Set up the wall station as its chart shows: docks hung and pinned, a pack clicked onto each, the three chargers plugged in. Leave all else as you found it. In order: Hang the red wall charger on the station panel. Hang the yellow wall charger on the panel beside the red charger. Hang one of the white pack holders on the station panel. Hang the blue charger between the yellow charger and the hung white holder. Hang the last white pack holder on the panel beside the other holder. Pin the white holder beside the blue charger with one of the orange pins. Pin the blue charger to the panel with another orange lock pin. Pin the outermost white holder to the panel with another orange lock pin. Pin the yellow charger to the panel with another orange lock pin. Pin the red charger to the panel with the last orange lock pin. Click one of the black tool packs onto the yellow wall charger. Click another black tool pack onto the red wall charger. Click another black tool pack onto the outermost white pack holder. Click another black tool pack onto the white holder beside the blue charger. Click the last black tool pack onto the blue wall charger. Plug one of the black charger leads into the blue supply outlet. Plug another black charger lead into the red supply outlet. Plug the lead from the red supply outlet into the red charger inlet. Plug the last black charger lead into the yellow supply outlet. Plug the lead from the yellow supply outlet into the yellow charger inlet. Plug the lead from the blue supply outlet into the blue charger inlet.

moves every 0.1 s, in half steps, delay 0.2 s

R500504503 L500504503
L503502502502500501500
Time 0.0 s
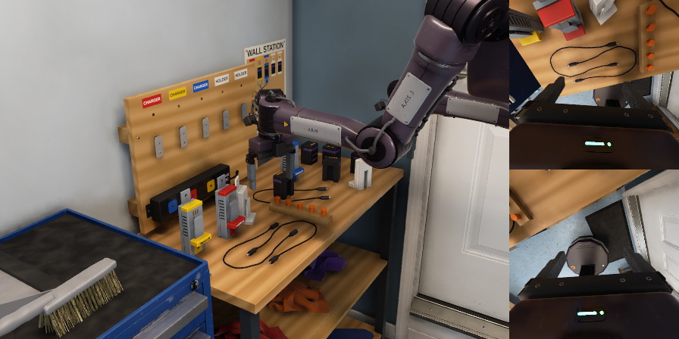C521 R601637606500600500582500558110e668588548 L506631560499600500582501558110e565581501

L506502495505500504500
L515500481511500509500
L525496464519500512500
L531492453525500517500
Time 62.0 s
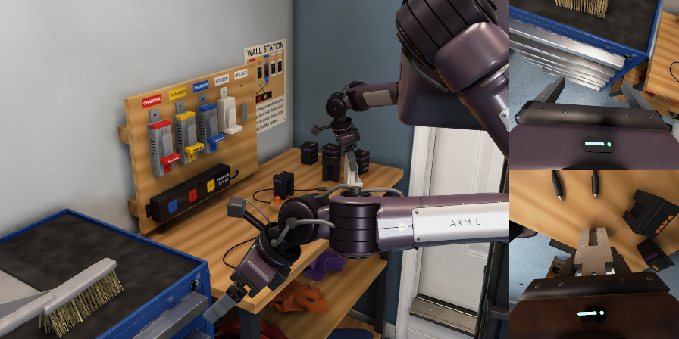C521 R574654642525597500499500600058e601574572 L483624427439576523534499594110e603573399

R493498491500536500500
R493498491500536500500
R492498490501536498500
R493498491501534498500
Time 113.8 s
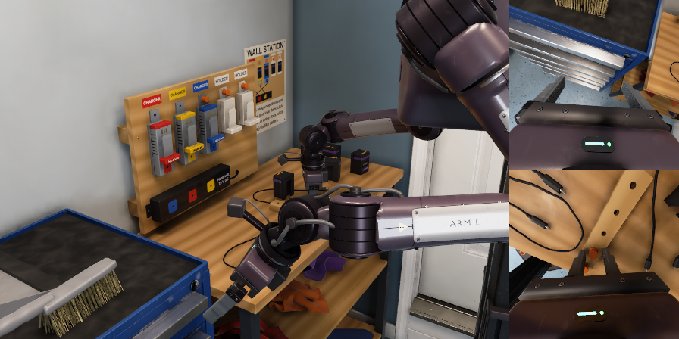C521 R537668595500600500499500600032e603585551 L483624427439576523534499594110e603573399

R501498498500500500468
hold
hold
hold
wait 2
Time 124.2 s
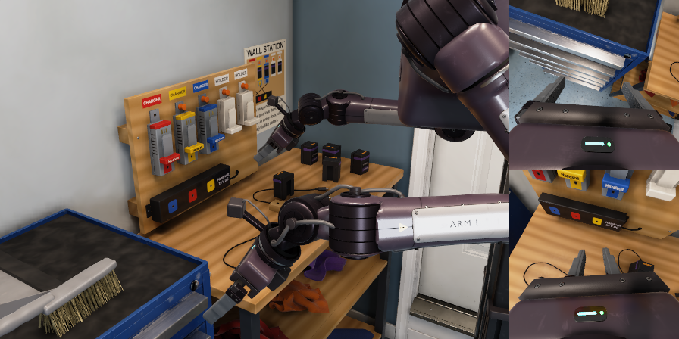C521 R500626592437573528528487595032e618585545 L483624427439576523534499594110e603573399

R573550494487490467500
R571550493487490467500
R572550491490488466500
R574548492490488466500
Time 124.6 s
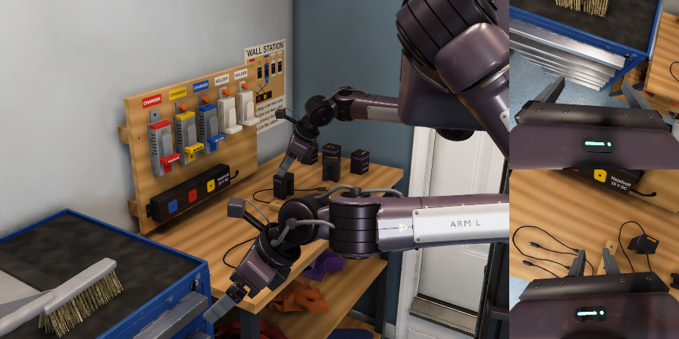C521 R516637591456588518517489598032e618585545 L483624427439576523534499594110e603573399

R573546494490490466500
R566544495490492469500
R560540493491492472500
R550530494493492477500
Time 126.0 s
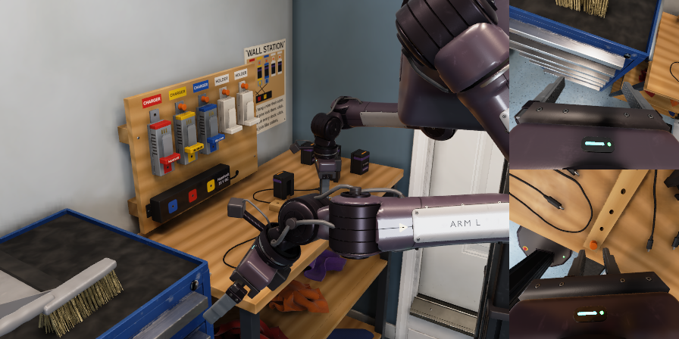C521 R545657589499600500499500600032e611585549 L483624427439576523534499594110e603573399

R500498496
hold
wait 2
R503512499
R503528499
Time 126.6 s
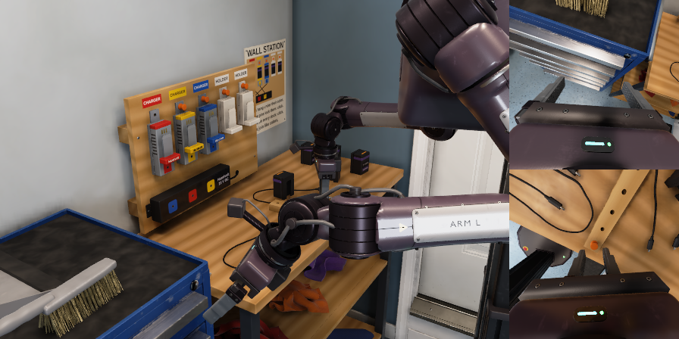C521 R545657589499600500499500600032e611585549 L483624427439576523534499594110e603573399

R503542499498500499500
R503546499
R502536501
R501524498
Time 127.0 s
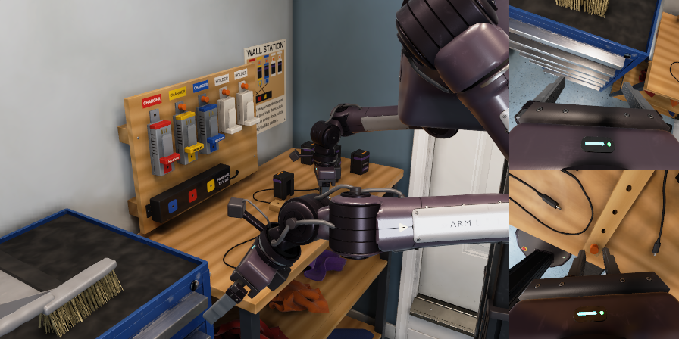C521 R545664589500600499499501600032e612584551 L483624427439576523534499594110e603573399

R501510498
hold
R502498497
R501498498502500501468
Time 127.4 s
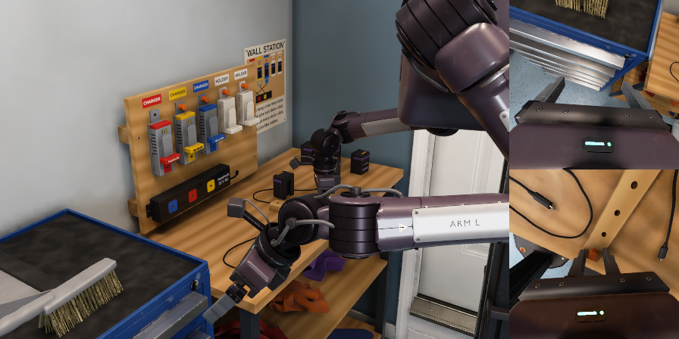C521 R545669589500600499499501600032e613583552 L483624427439576523534499594110e603573399

hold
R501498498500500500500
hold
hold
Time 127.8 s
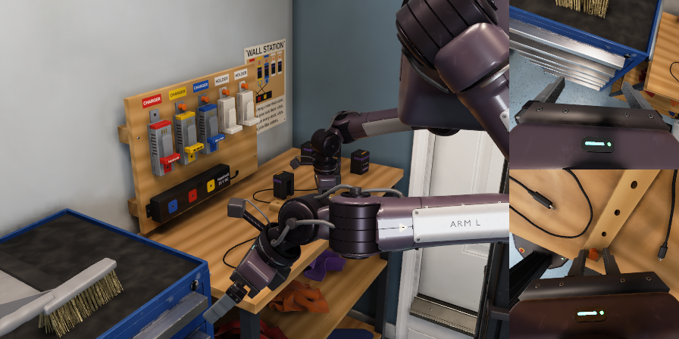C521 R545668589500600500499500600028e613583552 L483624427439576523534499594110e603573399

hold
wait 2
R501494498
R501490498
R501482498
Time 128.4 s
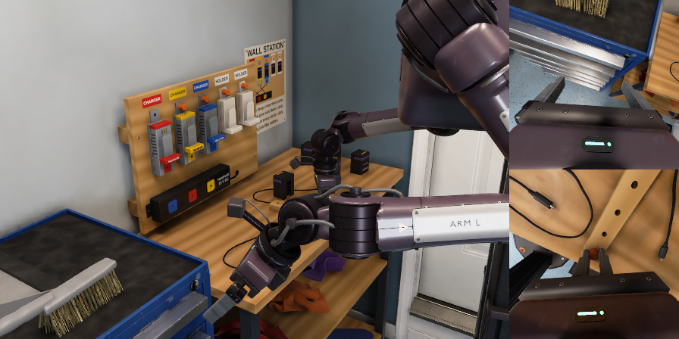C521 R545668589500600500499500600016e613583552 L483624427439576523534499594110e603573399

R501472498
R501456498
R494444499501502503500
R468438495503504511500e481512473
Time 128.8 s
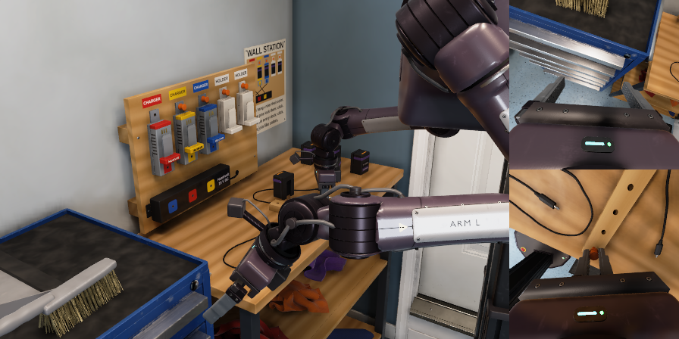C521 R545664589500600500499500600016e613584551 L483624427439576523534499594110e603573399

R442434492507506520500
R427432490509508528500
R418432489510510534500
R415434487510512534500
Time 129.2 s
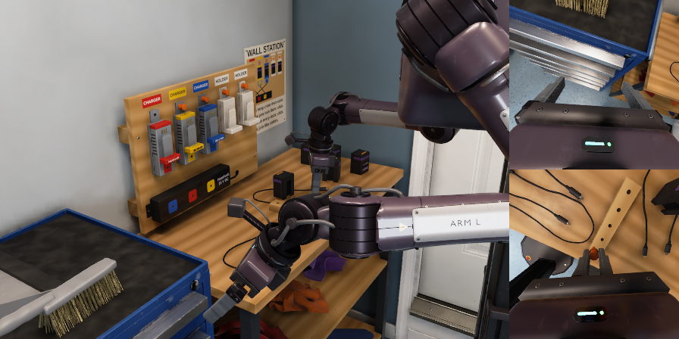C521 R536650588488599504503496600016e610586546 L483624427439576523534499594110e603573399

R414434489510510534500
R414432489511510537500
R416430490511510537500
R416430490512510535500
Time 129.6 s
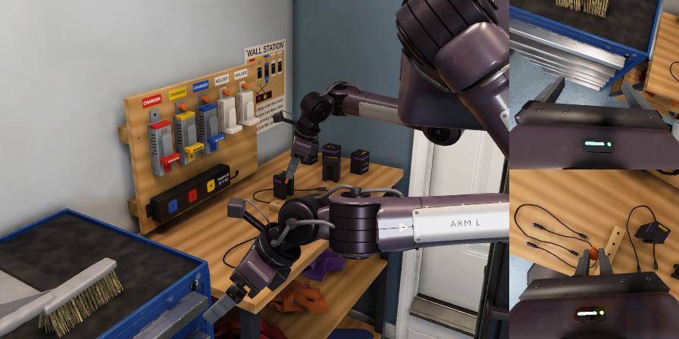C521 R517635586465593513513491599016e611586543 L483624427439576523534499594110e603573399

R416430490512510535500
R416428490511510537500
R417428488511510537500
R418430489512512535500
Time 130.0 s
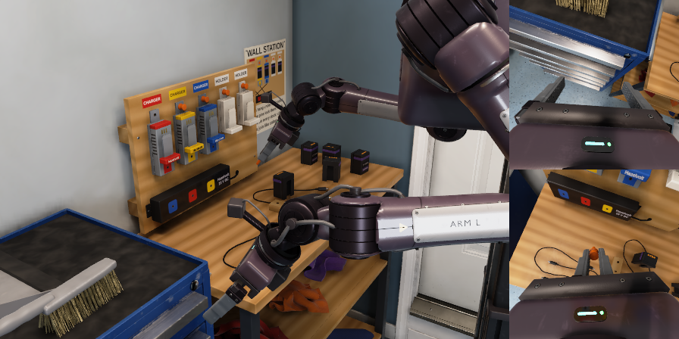C521 R498620584444579524524488596016e614585547 L483624427439576523534499594110e603573399

R417428491512512535500
R417428491512510535500
R420428490512510535500
R420432490512512535500
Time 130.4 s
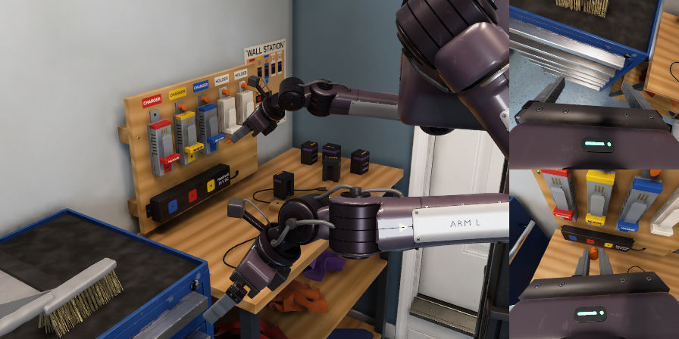C521 R479604581428560535535488593016e610583554 L483624427439576523534499594110e603573399

R420436490511512537500
R421448488510510534500
R423464489510510534500
R423484489512510535500
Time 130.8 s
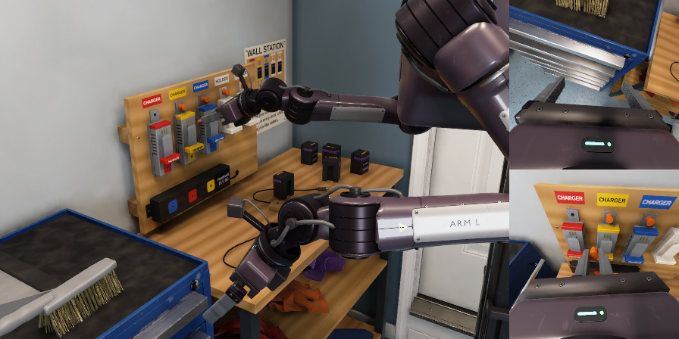C521 R461590580418536545546491589016e596583556 L483624427439576523534499594110e603573399

R425498489512510535500
R436504490509510528500
R449506491507508523500
R467506492505504515500
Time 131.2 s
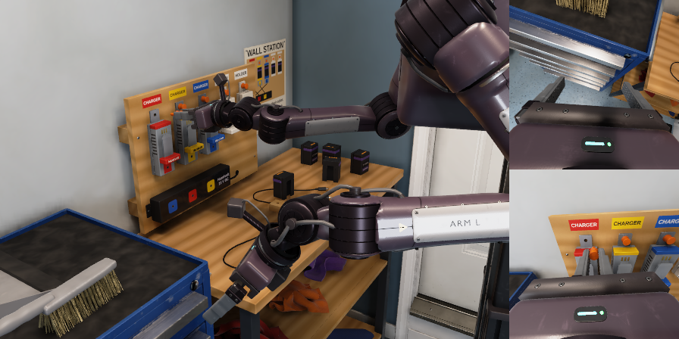C521 R444587577416511554554497584016e580583549 L483624426439576523534499594110e604573399

R484502495504502509500
R496500500
hold
hold
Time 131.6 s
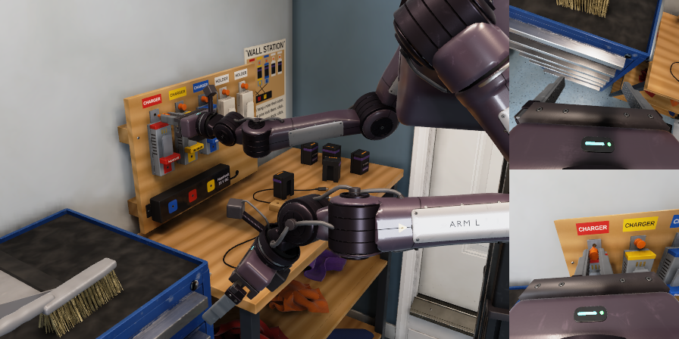C521 R437588576418500557557500582016e569581543 L483624426439576523534499594110e604573399

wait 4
R504498500
hold
hold
hold
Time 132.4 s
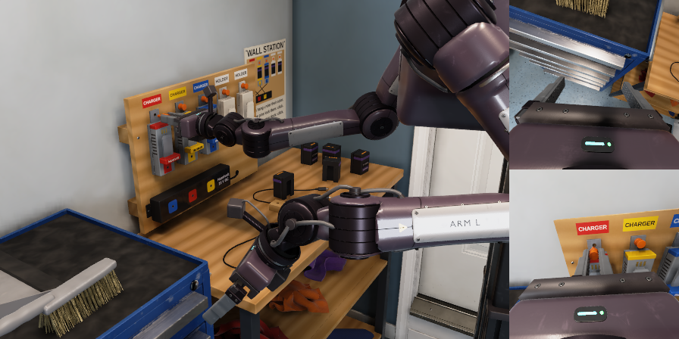C521 R437588576418500557557500582016e569581543 L483624426439576523534499594110e604573399

R498498503
R493498508
R488498512
R486498512498502499500
R483496513
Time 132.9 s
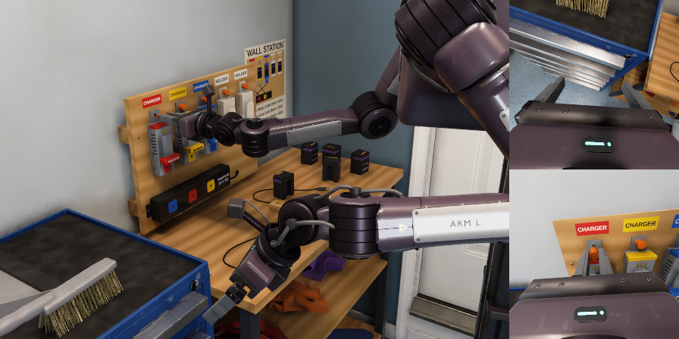C521 R436588577418500557557500582016e568581543 L483624426439576523534499594110e604573399

R482498515
R482498515
R480498518
R480498518
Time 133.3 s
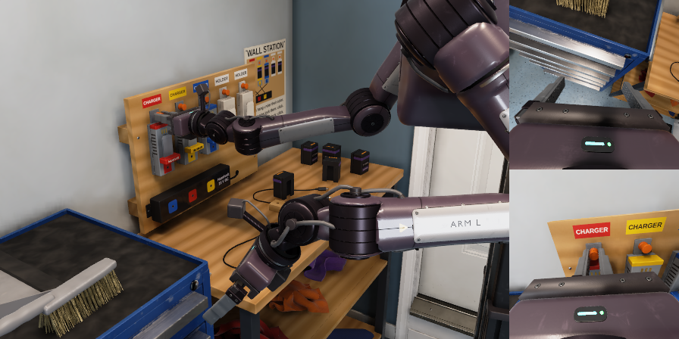C521 R432588580418501557557500582016e564579543 L483624426439576523534499594110e604573399

R480498518
R485498514
hold
hold
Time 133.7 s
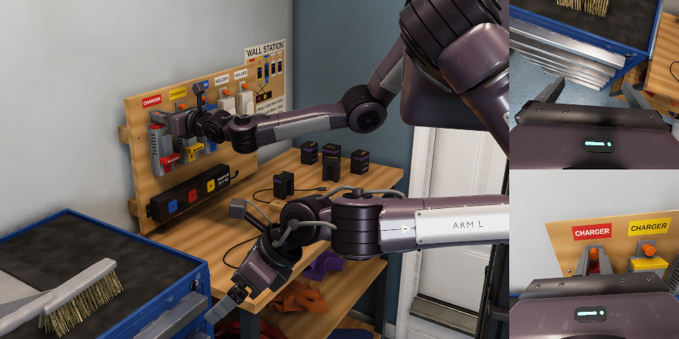C521 R430588581418501557557500582016e561577542 L484623426439576523534499594110e603573399

R491498511
R499498506
R503498502
R508498498
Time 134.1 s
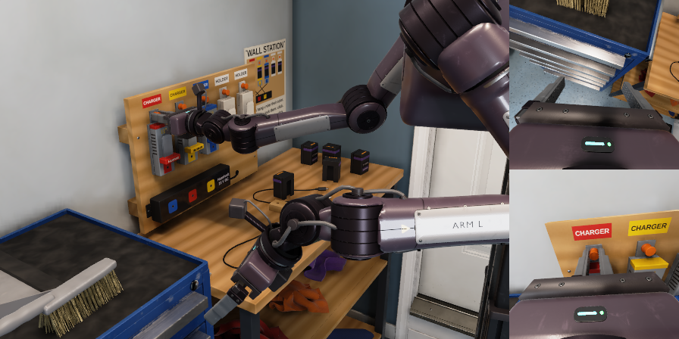C521 R430588581418501557557500582016e561577542 L484624426439576523534499594110e603573399

hold
hold
hold
hold
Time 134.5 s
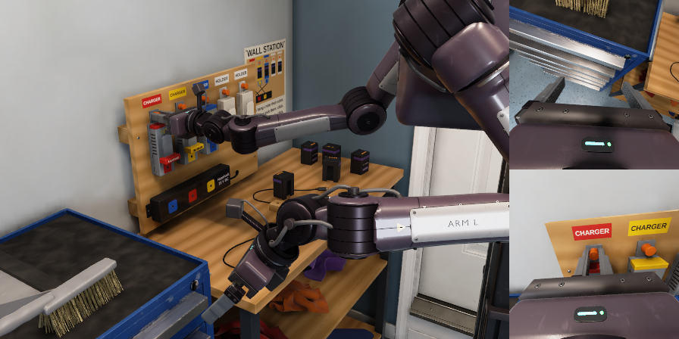C521 R430588581418501557557500582016e562578542 L483624427439576523534499594110e603573399

R508498498500500500516
hold
hold
hold
hold
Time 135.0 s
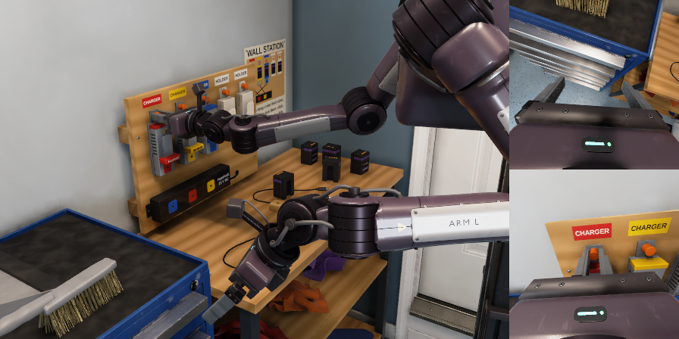C521 R430588581418501557557500582016e562578543 L483624426439576523534499594110e604573399

R503498499
hold
hold
hold
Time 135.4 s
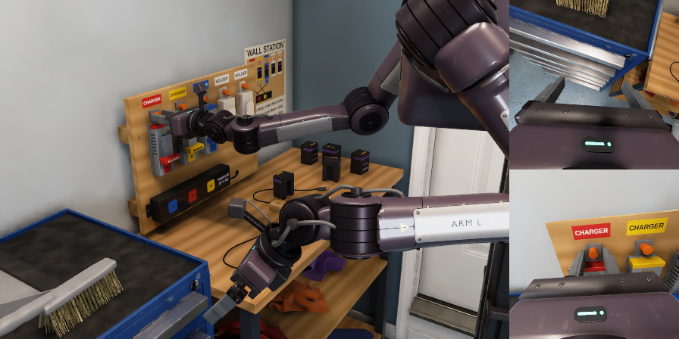C521 R431588581418501557557500582032e563578542 L484624426439576523534499594110e604573399

hold
hold
hold
R518498490
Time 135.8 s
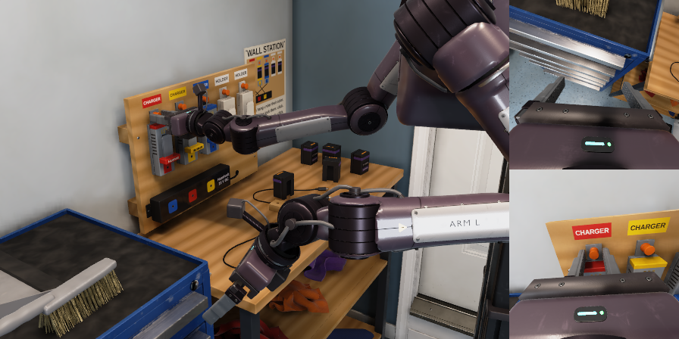C521 R431588581418501557557500582032e562578542 L483624426439576523534499594110e604573399

R534496481
R551486484499498495500e551520520
R564474494500494488537
R571460514500488479500
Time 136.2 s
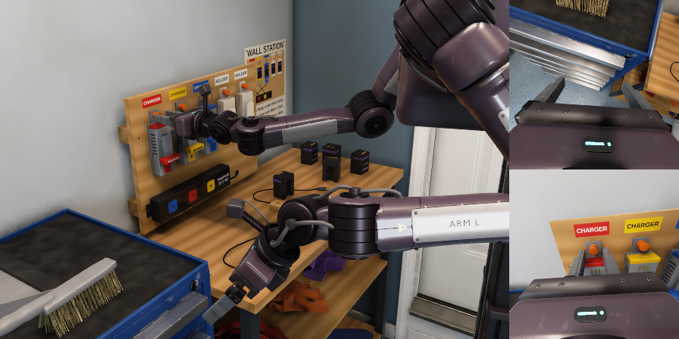C521 R435588578418502557557500582032e566580542 L483624426439576523534499594110e604573399

R571452533500482472500
R571458542500480468500
R570472543499480467500
R569492540500480465500
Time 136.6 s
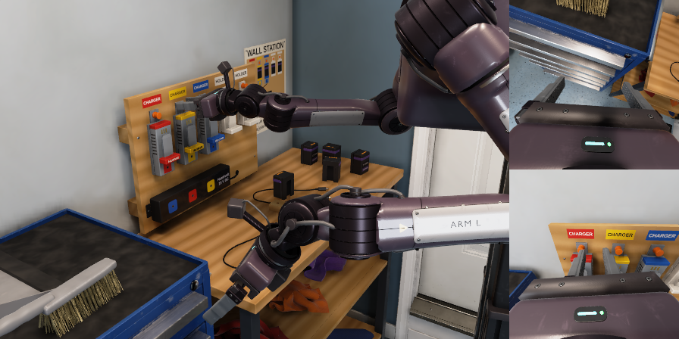C521 R450580582414516548547491588034e583582554 L483624426439576523534499594110e604573399

R572514540501480466500
R573538541500480468500
R575556542499480467500
R574566544500482465500
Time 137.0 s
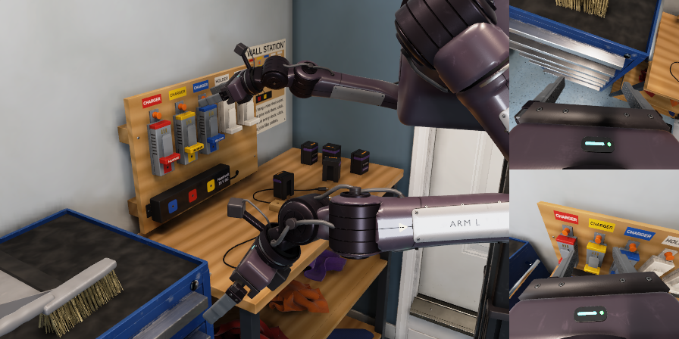C521 R465580591415538536530480593069e599578566 L483624427439576523534499594110e604573399

R574572544500482465500
R575572542500480465500
R576572540499480467500
R576570540499482467500
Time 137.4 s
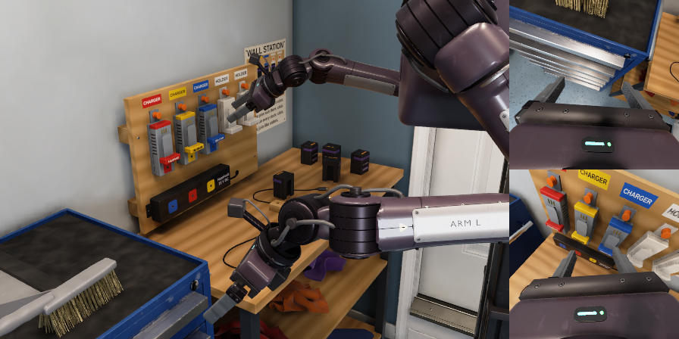C521 R481595600423559524511475596069e609574571 L483624427439576523534499594110e603573399

R576568540500482465500
R576568540500480465500
R576568540500480468500
R576568540500482468500
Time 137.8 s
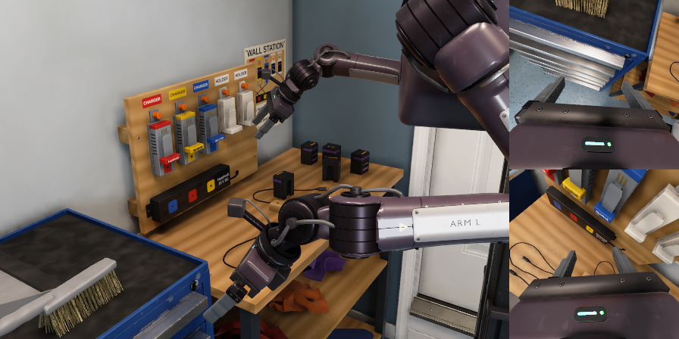C521 R498611609438577513490475596069e613568577 L483623427439576523534499594110e603573399

R577568538500482465500
R579566539500480465500
R578566541500480468500
R578566541500482468500
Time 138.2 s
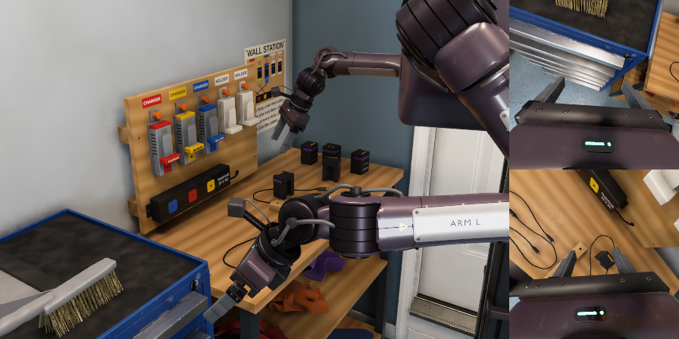C521 R515627618458591505470481593069e612561583 L483623427439576523534499594110e603573399

R577564538501482466500
R574558536502482469500
R566552534500484472500
R555544528500488477500
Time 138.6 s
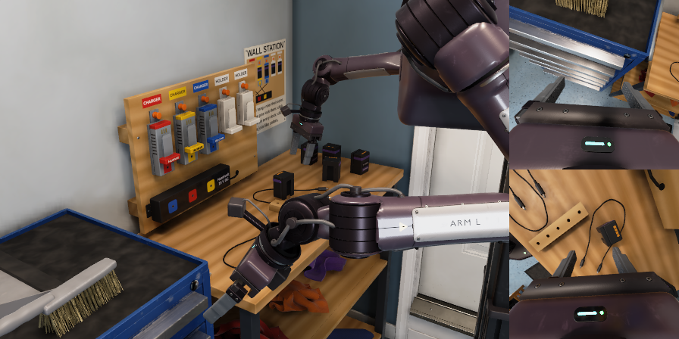C521 R532642628481598501453490588069e606557587 L483623427439576523534499594110e603573399

R542532520501490482500
R530520513503492488500
R518510506502496492500
R509504501
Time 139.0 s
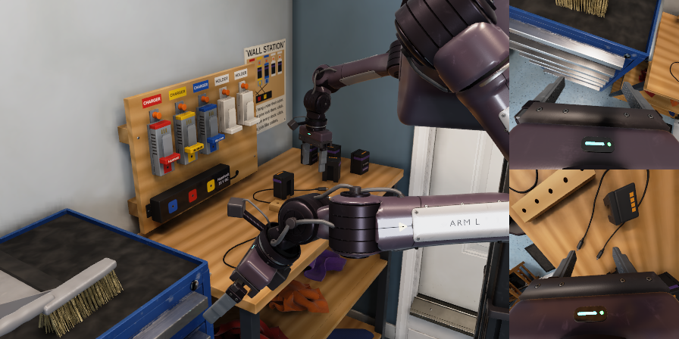C521 R543651634497600499444499583069e598556588 L483624427439576523534499594110e603573399

hold
hold
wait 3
R500496496
hold
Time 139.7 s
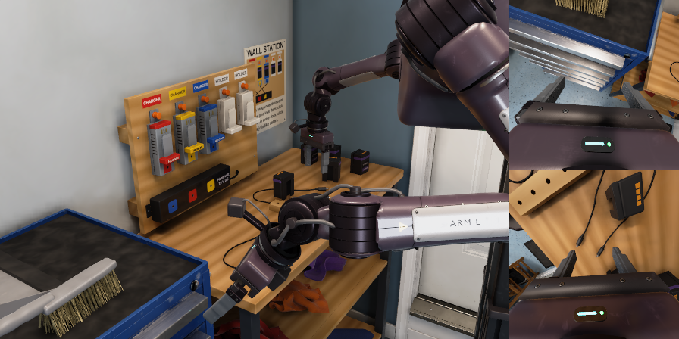C521 R544652635500600500443500582069e596556588 L483624427439576523534499594110e603573399

hold
hold
B499497502
B495489509
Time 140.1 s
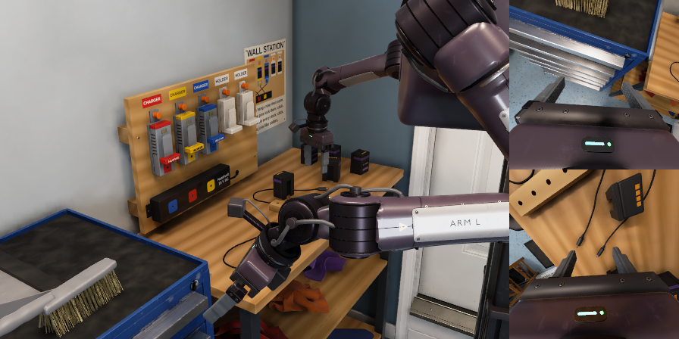C521 R544652635500600500443500582069e596556588 L483624427439576523534499594110e603573399

R501498498 B490478518
B486466527
B483457534
B481452538
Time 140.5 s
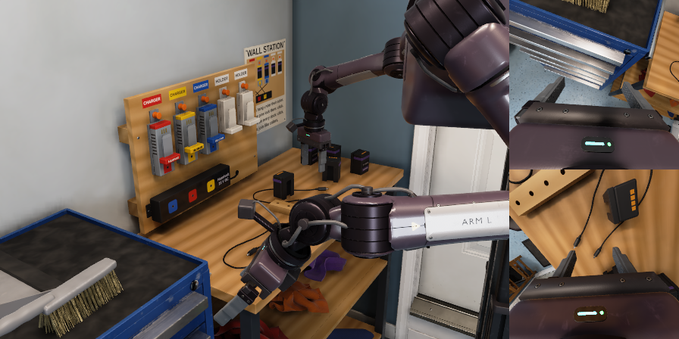C521 R542651637500600500440500580069e596556592 L489624427439576521530498595110e609573403

B480449540
B480449541
B482453538
B484459534
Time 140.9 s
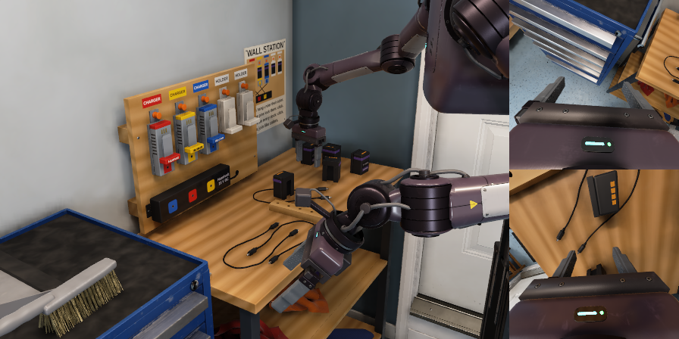C521 R538652648499600500431500572069e596556608 L511623434436576513518499598110e630573422

B485464531
B488475521
B494489506
hold
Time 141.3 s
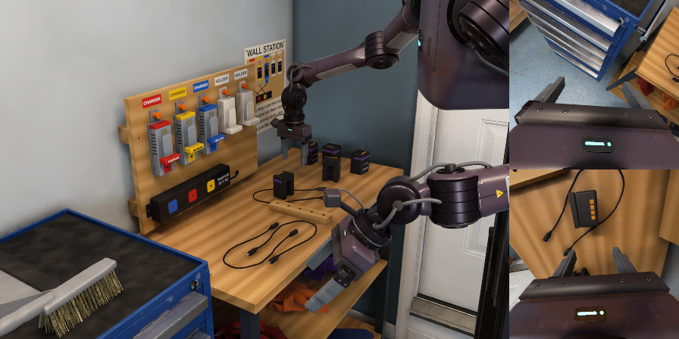C521 R528651653501600501424500565069e596556622 L522624436436577507509498600110e650571441

hold
R486502486
hold
hold
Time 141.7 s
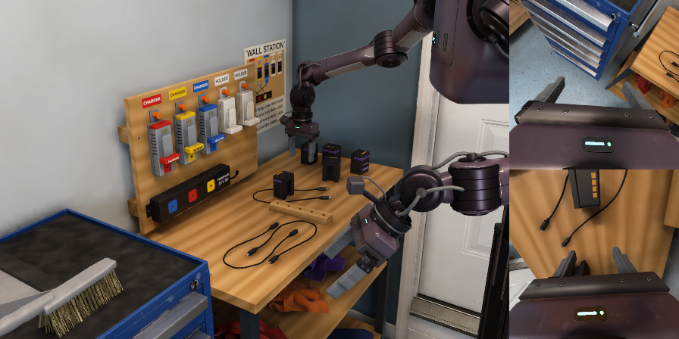C521 R533651656499600500424500565069e598556626 L527623439435576507508499600110e654570446

hold
hold
L510504510
L501510504
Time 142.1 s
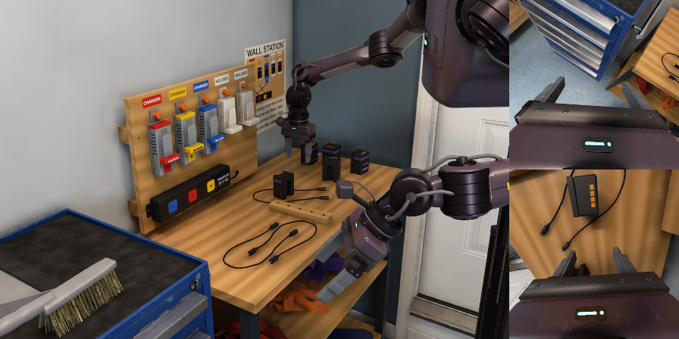C521 R532651655500600500424500565069e597556625 L525623438436576506508499600110e653570445

R497500497 L499504499
R496500493 L501500501500500500500
R493502484
R482506467500500500500
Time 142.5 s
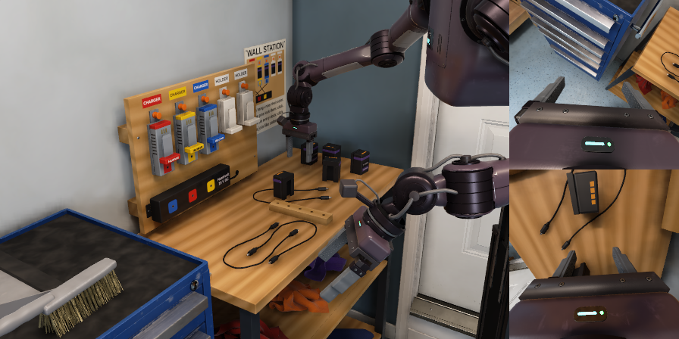C521 R532651655500600500424500565069e597556625 L526623438436576506508499600110e653570445

R469504452
R462504442 L504506507
R461504443
R466504452
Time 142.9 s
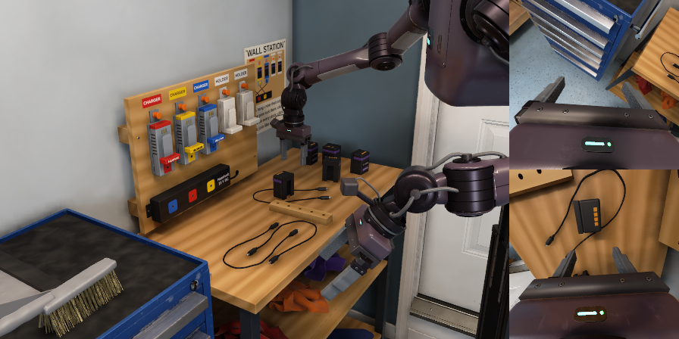C521 R526651647500600500424500565069e595557623 L526622438436576506508499600110e654570445

R476504465500500500500
R487504476
R496502487499500499500
R500502494
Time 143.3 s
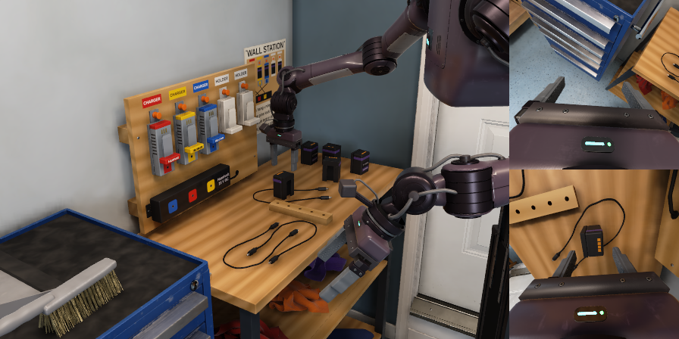C521 R518651637500600501424499565069e591560620 L526623438436576506508499600110e654570445

hold
hold
R506504500
hold
hold
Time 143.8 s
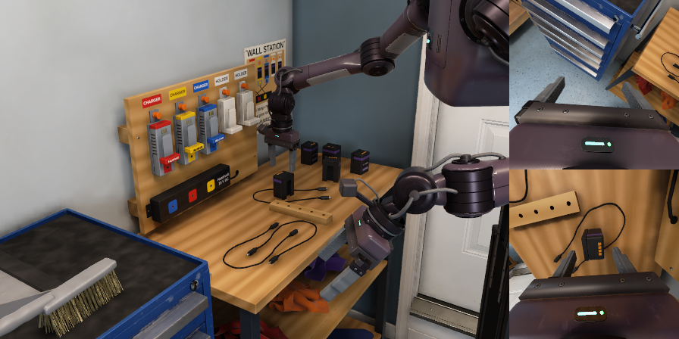C521 R517651636501600500424500565069e589560619 L526623438436576506508499600110e654570445

R508506503
R508508503
hold
R504504501
hold
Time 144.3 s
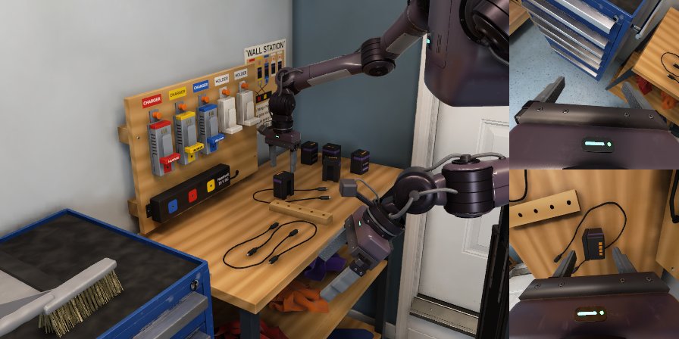C521 R518652636501600500424500565069e589560619 L526623438436576506508499600110e654570445

R504502501
R504504501
R504510501
R506522500
R506536500
R506546500501500501500
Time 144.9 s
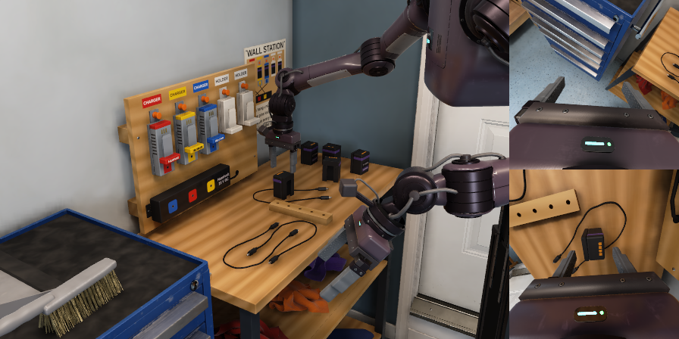C521 R517653636501600500424500565069e589561619 L526623438436576506508499600110e654570445

R504550501
R504548501
R504540499
R506532500
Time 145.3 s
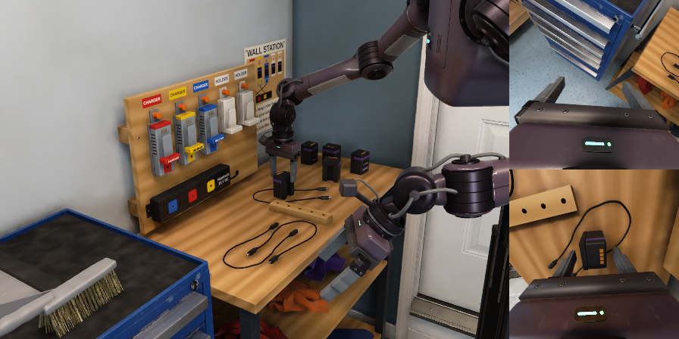C521 R518662636500600501424500565069e586562616 L526623438436576506508499600110e654570445

R506522500
R504512499
hold
hold
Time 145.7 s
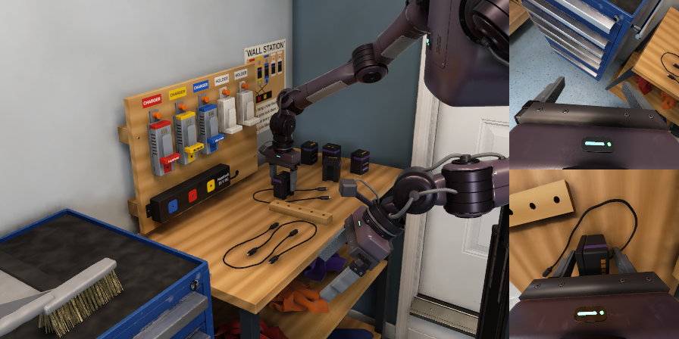C521 R518669636500600501424500565069e582564612 L526623438436576506508499600110e654570445

R506502500499500501460
R506502500499500501460
R506502500500500500460
hold
